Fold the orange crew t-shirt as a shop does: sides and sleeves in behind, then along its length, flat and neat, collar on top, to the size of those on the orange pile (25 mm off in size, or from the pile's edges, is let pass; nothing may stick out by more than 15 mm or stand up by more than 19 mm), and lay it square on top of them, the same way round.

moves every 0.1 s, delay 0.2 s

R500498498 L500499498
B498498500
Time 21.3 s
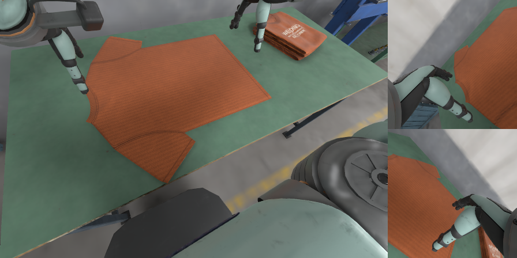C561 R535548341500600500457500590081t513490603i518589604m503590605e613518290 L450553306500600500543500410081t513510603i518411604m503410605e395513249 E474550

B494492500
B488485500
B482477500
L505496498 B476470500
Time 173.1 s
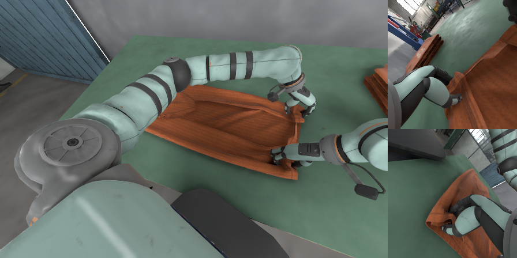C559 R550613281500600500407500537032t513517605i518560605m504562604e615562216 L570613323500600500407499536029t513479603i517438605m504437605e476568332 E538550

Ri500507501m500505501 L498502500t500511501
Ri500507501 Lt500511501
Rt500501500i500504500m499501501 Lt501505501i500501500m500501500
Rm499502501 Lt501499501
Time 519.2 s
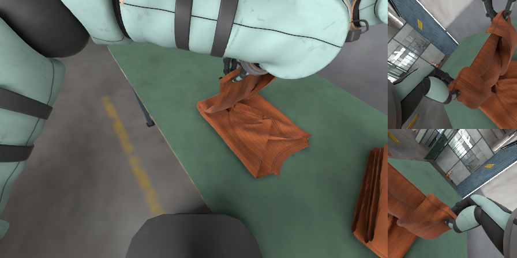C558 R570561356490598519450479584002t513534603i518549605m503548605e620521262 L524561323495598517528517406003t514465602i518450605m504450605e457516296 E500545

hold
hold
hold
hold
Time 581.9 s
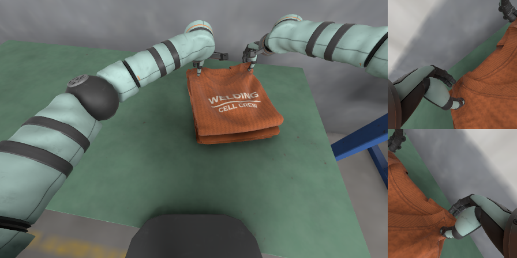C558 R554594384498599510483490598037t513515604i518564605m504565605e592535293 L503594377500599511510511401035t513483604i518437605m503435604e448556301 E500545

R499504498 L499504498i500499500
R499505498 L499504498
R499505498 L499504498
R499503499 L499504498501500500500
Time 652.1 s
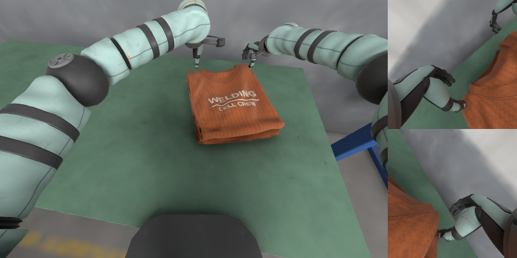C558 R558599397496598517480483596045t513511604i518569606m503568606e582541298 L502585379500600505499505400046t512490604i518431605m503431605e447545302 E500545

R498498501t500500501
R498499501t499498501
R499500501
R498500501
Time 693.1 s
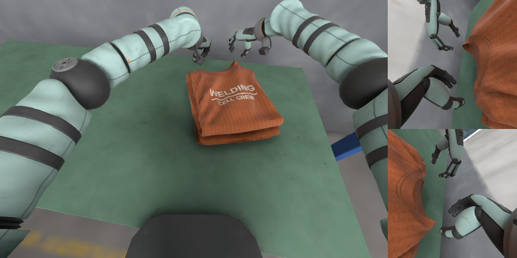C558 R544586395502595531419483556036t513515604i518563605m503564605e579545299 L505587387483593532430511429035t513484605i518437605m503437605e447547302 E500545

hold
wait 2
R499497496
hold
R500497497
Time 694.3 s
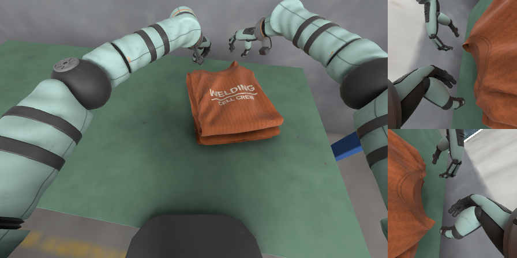C558 R544586395502595532419483556036t513515604i518563605m503564605e580545299 L505587388483593532430511430036t515484605i518435606m503436606e447547302 E500545

Lt532446467i504456480m500446485
Lt506446462i503468480m501458482
Lt490462472m501474483
Lt491483487i500496496m501493494
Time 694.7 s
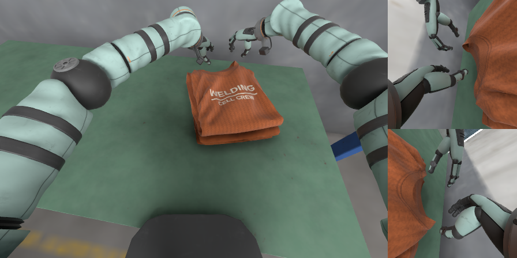C558 R544586395502595532419483556036t513515604i518563605m503564605e580545299 L505587388483593532430511430031t560425570i522384586m503379594e447547302 E500545

Lt494498500i497506505m500506505
Lt497511508i493531521m499539517
Lt490523511i493559523m500575501
Lt480534507i495565515m501578470
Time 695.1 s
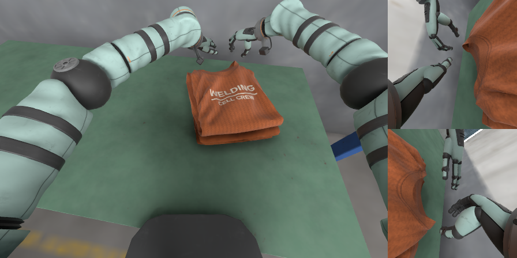C558 R544586395502595532419483556036t513515604i518563605m503564605e580545299 L505587388483593532430511430011t549420569i517396597m503396603e447547302 E500545

Lt472537497i499552503m502551460
Lt478527495i500527497m501518471
Lt487514495
Lt494507498i500504499m500501494
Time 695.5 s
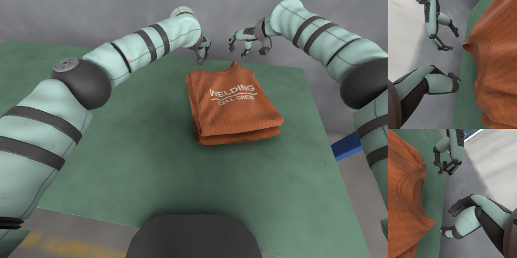C558 R544586395502595532419483556036t513515604i518563605m503564605e580545299 L505587388483593532430511430000t525455571i514455606m505463569e447547302 E500545

Ri500501500 Lt497502498
Rt513504501i500509500m500504501 Li500503499
Rt534523494i502529496m500517503 Lt499501499i500502499
Rt544541481i504547484m500540498 Lt499501499
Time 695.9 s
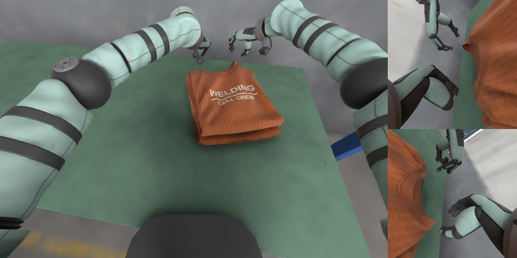C558 R544586395502595532419483556037t515515605i518565605m503564605e580545299 L505587388483593532430511430000t518462568i514458605m505463563e447547302 E500545

Rt533555467i504543480m500551487
Rt504556461i503531479m501542483
Rt490538472i501514488
Ri500504496m500510492
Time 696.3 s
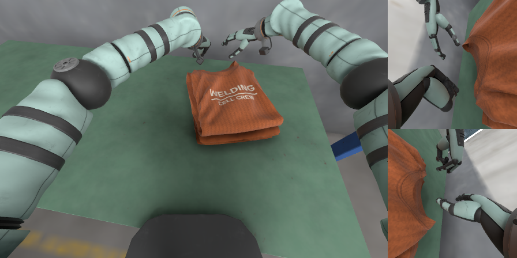C558 R544586395502595532419483556034t563567576i522614588m503614598e580545299 L505587388483593532430511430000t518462567i514460604m505463563e447547302 E500545

Rt495502500i498495506m500501500
Rt497489508i493469521m499471513
Rt491477511i492442524m500429504
Rt481466508i495435516m501420475
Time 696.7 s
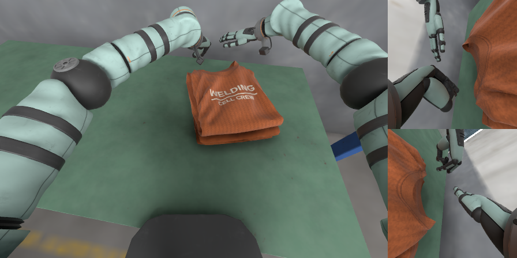C558 R544586395502595532419483556019t549583566i520612591m504618595e580545299 L505587388483593532430511430000t518463567i514460604m505463563e447547302 E500545

Rt473461499i499449503m502443461
hold
Rt487483496i499490498
Rt495494497i500497499m500499494
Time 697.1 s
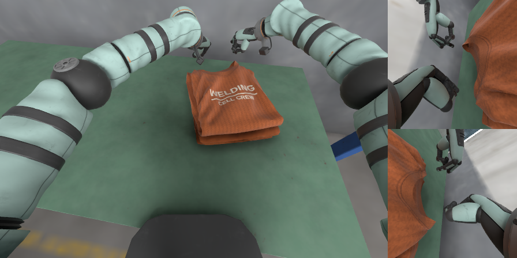C558 R544586395502595532419483556000t525545572i515546606m505538569e580545299 L505587388483593532430511430000t518463567i514460604m505463563e447547302 E500545

Rt498499497i500497499m500500496
Rt498500504i500504501m500500501
Rt497492523i500521503m499503517
Rt495471535i501534502m499521535
Rt494454529i503540498m499541537
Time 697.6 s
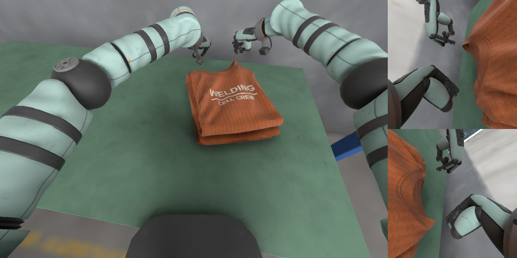C558 R544586395502595532419483556000t519539571i514544606m505536565e580545299 L505587388483593532430511430000t518463567i514460604m505463563e447547302 E500545

Rt496458515i501530496m500549525
Ri502517496m499531510
Rt499488498i502506498m499519501
hold
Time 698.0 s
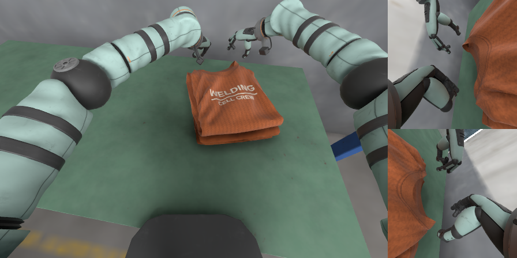C558 R544586395502595532419483556073t513497605i516586605m504578606e580545299 L505587388483593532430511430000t518463567i514460604m505463563e447547302 E500545

hold
hold
R500498496499499500500 L500500497
R500497495499498500500 L503501496
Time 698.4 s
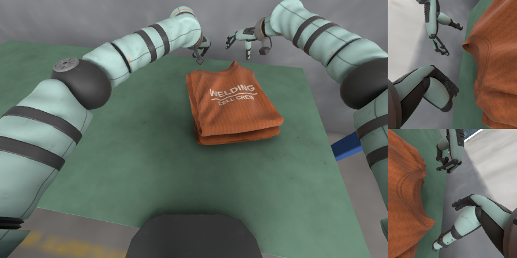C558 R544586395502595532419483556081t513490603i518587605m503589605e580545299 L505587388483593532430511430000t518463567i514460604m505463563e447547302 E500545

R501497494499498499500 L506503495
R502496492499498499500 L509504495501500500500
R503495489498498499500 L511506494
R503495488498498499500 L512507493
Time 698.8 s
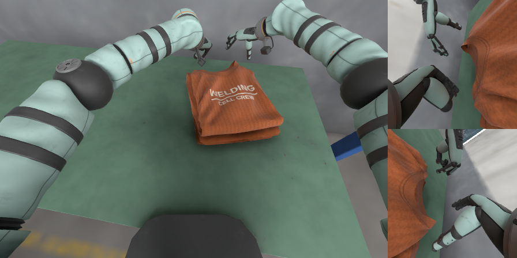C558 R545585394502595530418484555081t513489603i518586605m503589605e581544298 L507589387483593532430511430000t518463567i514460604m505463563e449548302 E500545

R504494487499498499500 L511507494
R504495486499497500500e510495497 L509507495
R504495486498497500500e508495497 L507507495
R504494486498498499500 L504506495
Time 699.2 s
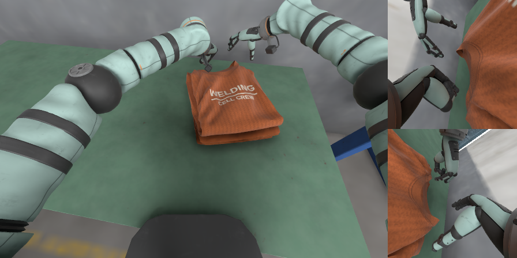C558 R546584389502596528416487552081t513489603i518586605m503589605e587542296 L512593385483593532430511430000t518463567i514460604m505463563e453550301 E500545

R504494485498498499500 L502504496
R505494485498498499500 L500504497
R505494486498497499500 L499504497
R504495487 L499504497
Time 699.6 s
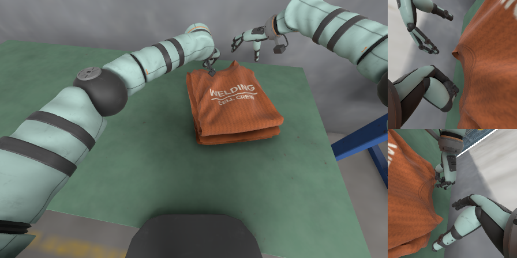C558 R549582384502597526414489549081t513489603i518586605m503589605e593539293 L515596384483593532430511430000t518463567i514460604m505463563e455552300 E500545

R504495488499498500500 L498504498
R503495489498497499500 L498504498
R502495490498497499500 L499503498
R501496492498498500500 L499502497
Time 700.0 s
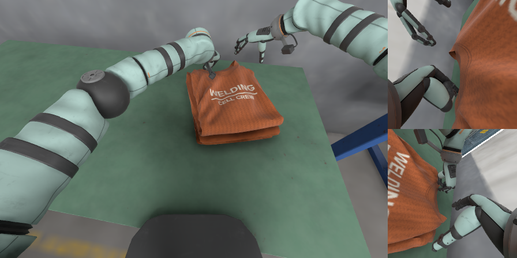C558 R551580379502597524412490546081t513489603i518586605m503589605e597538290 L514598384483593532430511430000t518463567i514460604m505463563e455553300 E500545

R501497494498498499500
R500497496499498499500 L498499498
R499497497 L499499498
Li500501500
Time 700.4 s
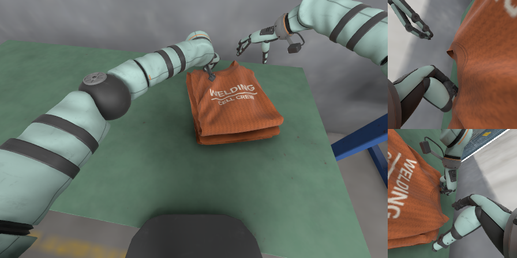C558 R552580376503598521410493544081t513489603i518586605m503589605e598538290 L515600384483593532430511430000t518463567i514459604m505463563e455554300 E500545

hold
hold
hold
hold
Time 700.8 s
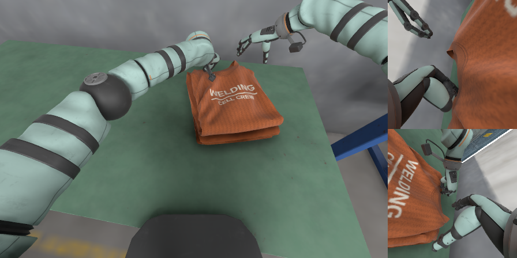C558 R552579376502598521410493543081t513489603i518586605m503589605e598538290 L515600384483593532430511430000t518463567i515460604m505464563e456554300 E500545

hold
R499499499
hold
Li500499500
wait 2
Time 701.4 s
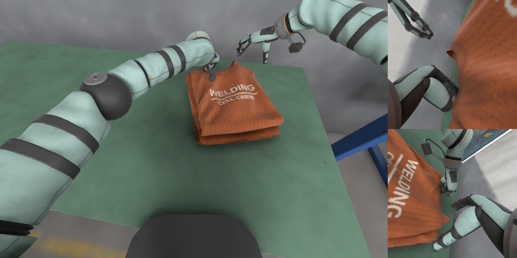C558 R552580376502598521410493543081t513489603i518586605m503589605e598538290 L515600384483593532430511430000t518463567i515461604m505464563e456554300 E500545

R499498496499498500500 Li500501500
R499498491498495499500
R499499485497495499500 L498499498
R499498479497495499500 Li500499500
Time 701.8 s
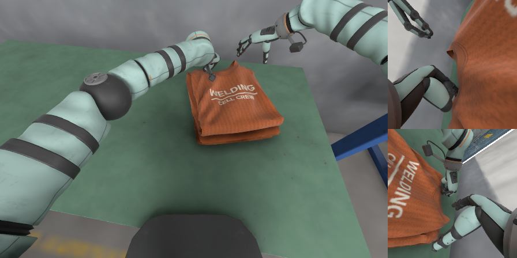C558 R552580375502598520408494540081t513489603i518586605m503589605e598538290 L515600384483593532430511430000t518463567i515460604m505464563e456554300 E500545

R498498474497495499500 L498499499
R498498471497495500500
R498498468497495500500e514495489 L497499499
R497498467497495499500e514493487 L497499500i500499500
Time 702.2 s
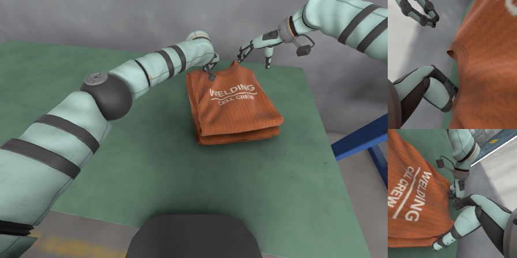C558 R552580364502599516406496533081t513489603i518586605m503589605e604537285 L515600385483593532430511430000t517463567i515462604m505464563e456554300 E500545

R496498467497495499500e513495487 L497499500
R496498468497495500500e511497489 L497500500
R497498470497494500500 L497500500i499495501
R497499472496494499500 L497499500
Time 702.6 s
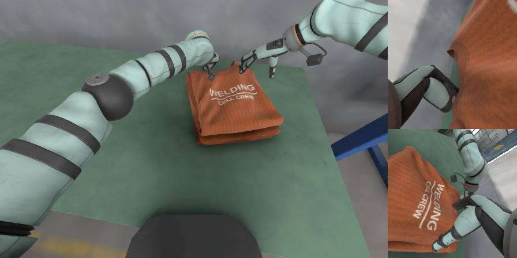C558 R551580350502599513404498526081t513489603i518586605m503589605e611534279 L514600386483593532430511430000t517463567i515463603m505464563e457554300 E500545

R495500475496495499500 L497500500
R493501477497495500500 L497500500
R490503477498494500500 L497500500
R488505477498494500500 L497500500i499495501
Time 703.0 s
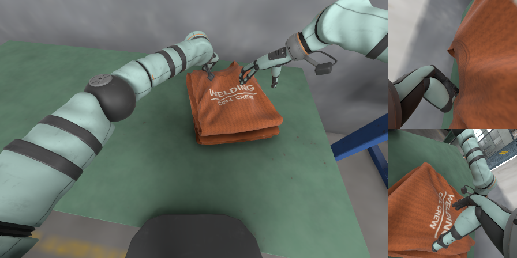C558 R549580339502600508402500518081t513489603i518586605m503589605e614533275 L514600386483593532430511430000t517463567i515461604m505464563e458554300 E500545

R487507477497495500500 L498499499
R486508477497495501500 L498499499
R485508478497495501500 L498499499i499495501
R486507480498494500500e497501504 L498499499
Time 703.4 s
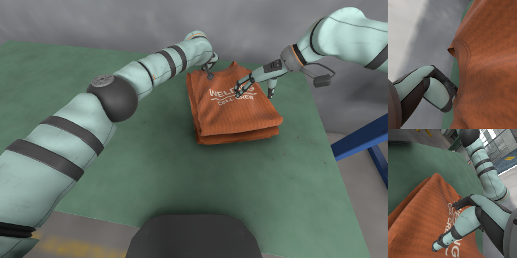C558 R544584329501600505401500510081t513489603i518586605m503589605e616534273 L514601387483593532430511430000t517463567i515461604m505464563e459554300 E500545

R487507484498494500500 L498499499
R488506487498495500500 Li499494502
R492504490498495500500
R495502493498495500500 L498499498
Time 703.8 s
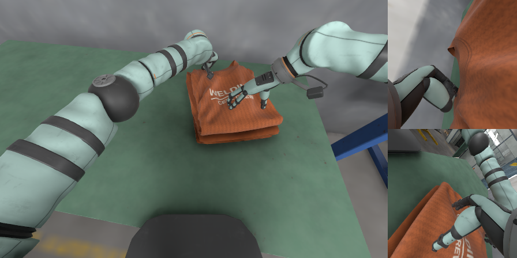C558 R538587322500600502400500502081t513489603i518586605m503589605e615534274 L514600388483593532430511430000t517463567i514460605m505464563e460554299 E500545

R497500496498497500500 L498499498i499497501
Li500499500
hold
hold
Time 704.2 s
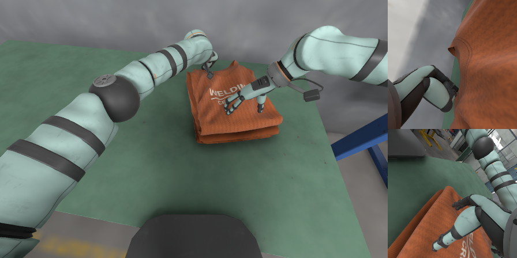C558 R537588320500600500400500497081t513489603i518586605m503589605e614535275 L514600388483593532430511430000t518463567i514456606m505464563e460554299 E500545

hold
Li500501500
hold
hold
hold
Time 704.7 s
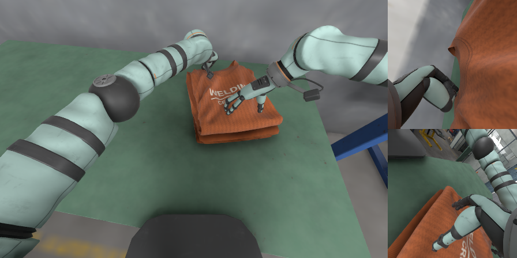C558 R537588320500600500400500497081t513489603i518586605m503589605e614535275 L514600388483593532430511430000t518463567i514457606m505464563e460554299 E500545

Li500503499
hold
Li501504499
hold
R498499499 Li501504499
R498500499
R499502499 Li500503499
R499504499
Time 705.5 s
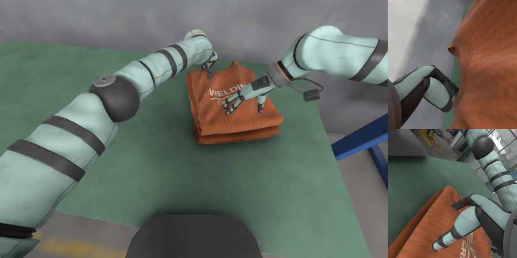C558 R537588320500600500400500497081t513489603i518586605m503589605e614535276 L514600388483593532430511430000t518463567i515460605m505464563e460554299 E500545

R499506499
R499507500
R499507500
R499507499 Li500501500
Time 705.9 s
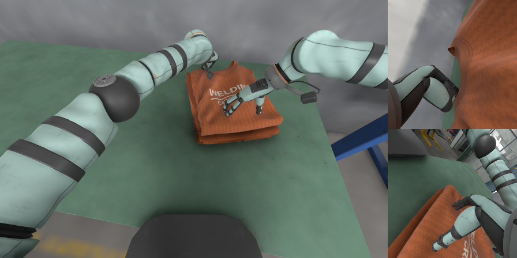C558 R537591320500600500400500497081t513489603i518586605m503589605e614537276 L514600388483593532430511430000t518463567i515461604m505464563e460554299 E500545

R499506499501500500500
R499505499
R499504499
R499502499 Li500499500
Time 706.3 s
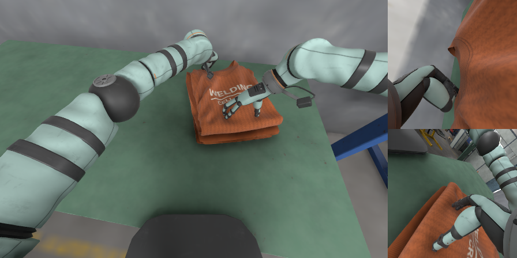C558 R537594320500600500400500497081t513489603i518586605m503589605e614538276 L514600388483593532430511430000t518463567i515462604m505464563e460554299 E500545

R499501498
hold
R500500498 Li500499500
R500499497
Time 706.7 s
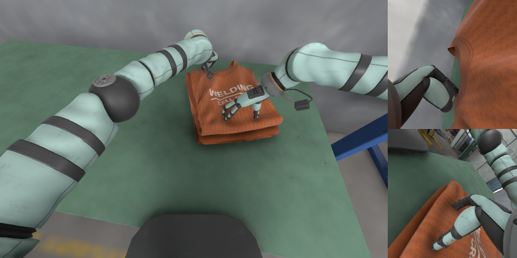C558 R537596320500600500400500497081t513489603i518586605m503589605e614539276 L513601388483593532430511430000t517463567i515462604m505464563e460554299 E500545

R499499496
R499499496
R500499496
R500498495 Li499498501
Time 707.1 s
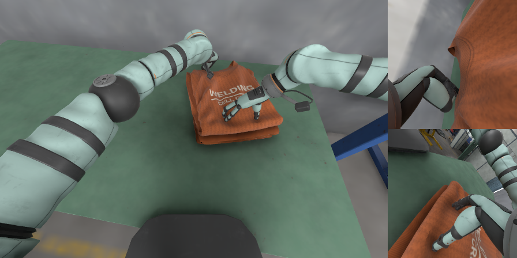C558 R537596319500600500400500497081t512489603i518586605m503589605e615539276 L513601388483593532430511430000t517463567i515462604m505464563e460554299 E500545

R500498495
R500499495 Li499496501
R500499494 Li499496501
R500499494 Li499496501
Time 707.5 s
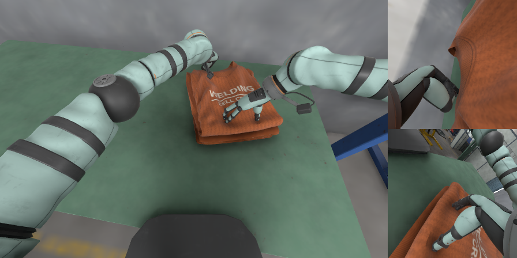C558 R537596318500600500400500497081t512489603i518586605m503589605e615539275 L514600388483593532430511430000t517463567i515462604m505464563e460554299 E500545

R499499495 Li499495501
R499499495t501500500
R500499495
R500498496 Li498495502
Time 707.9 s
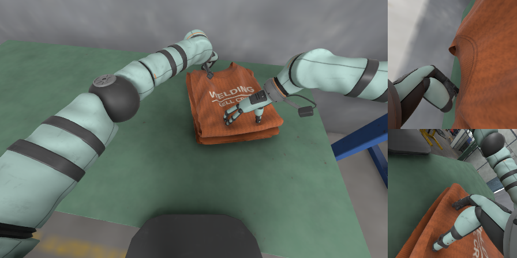C558 R538596316500600500400500497081t512489603i518586605m503589605e616538273 L513601388483593532430511430000t517463567i515461604m505464563e460554299 E500545

R500498497
Li498495501
R499499498 Li499497501
Li499499500
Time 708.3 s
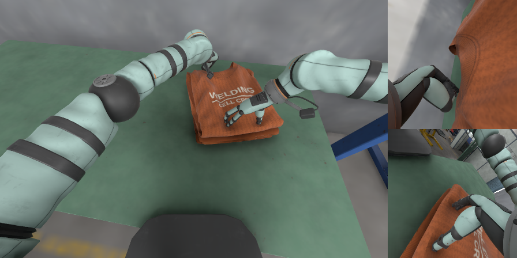C558 R538596314500600500400500497081t512489603i518587605m503589605e617538273 L514600388483593532430511430000t518463567i514459605m505464563e460554299 E500545

hold
Li499498501
Rt501501500 Li499499500
hold
Li499500500
Rt501500500
hold
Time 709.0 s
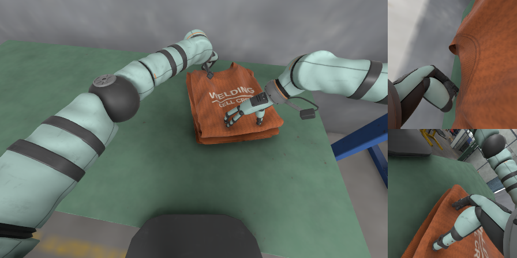C558 R538596314500600500400500497081t513490603i518587605m503589605e617538273 L514600388483593532430511430000t518463567i514458605m505464563e460554299 E500545

Rt501500499
hold
Rt501501499
Rt501502500
Rt501503501
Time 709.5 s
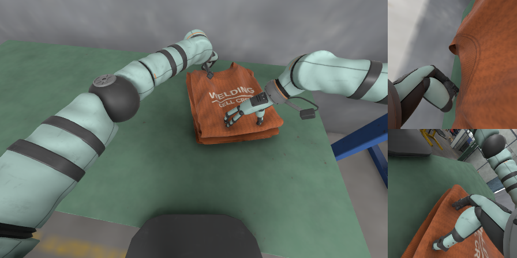C558 R538596314500600500400500497081t513490602i518587605m503589605e617538273 L513600388483593532430511430000t518463567i514458605m505464563e460554299 E500545

Rt501504502
Rt501504501 Li500501500
Rt500503501
Rt500501500
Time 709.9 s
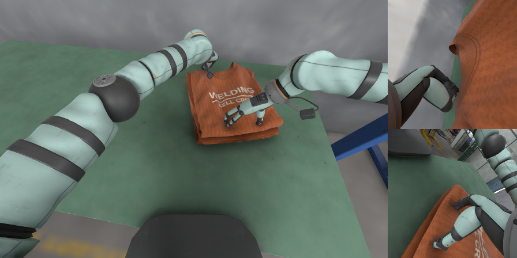C558 R538596314500600500400500497081t514493603i518588605m503589605e617538273 L513600388483593532430511430000t518463567i514458605m505464563e460554299 E500545

hold
Li500501499
hold
Rt499500500
Li499498501
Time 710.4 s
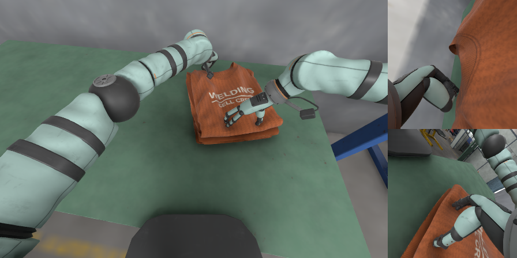C558 R538596314500600500400500497081t514494603i518588605m503589605e617538273 L513600388483593532430511430000t518463567i514459605m505464563e460554299 E500545

Li500502499
hold
hold
Li500502499
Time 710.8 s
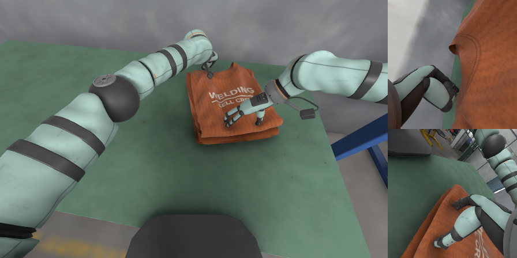C558 R538596314500600500400500497081t513494603i518588605m503589605e617538273 L513600388483593532430511430000t518463567i514459604m505464563e460554299 E500545

Li500503499
Li500504499
Li501505498
Li500502499
Li500503499
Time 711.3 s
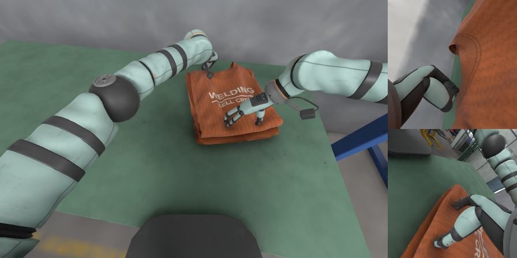C558 R538596314500600500400500497081t513494603i518588605m503589605e617538273 L513600388483593532430511430000t518463567i515461604m505464563e460554299 E500545

hold
Li500502499
Li501504498
hold
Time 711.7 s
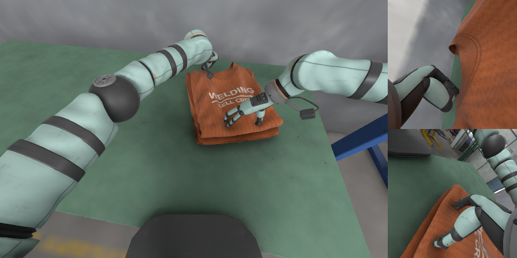C558 R538596314500600500400500497081t513494603i518588605m503589605e617538273 L513601388483593532430511430000t518463567i516465602m505464563e460554299 E500545

hold
Li500502499
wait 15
Li500499500
Rt501500500
hold
hold
hold
Li500501500
Rt499500500
hold
Li500501500
hold
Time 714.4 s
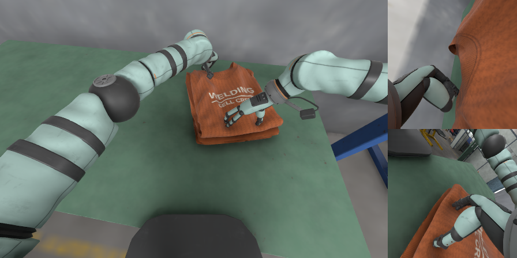C558 R538596314500600500400500497081t513493603i518588605m503589605e617538273 L513601388483593532430511430000t518463567i516468601m505464563e460554299 E500545

hold
R499498499 L498497498
R499496499 L498496498
R499494498 L498494498i499497502
R499493498 L498492498i499494503
R500491498t500497500 L498491498i499494503
